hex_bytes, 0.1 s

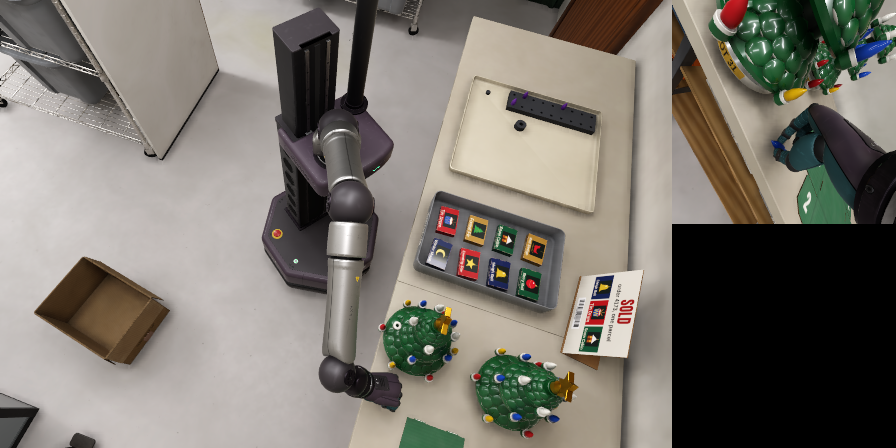R 167 1090 25, 5 94 -34, 99 0 14, 1, tips 15 35 124, 17 57 126, 6 43 70, -10 40 62, -21 39 56. Base. Camera 1953, 4 91 41, 100 -5 0

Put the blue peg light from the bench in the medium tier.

8037C177F7B6854897FFF8008008008008008008008008008018007ED800800800800800800
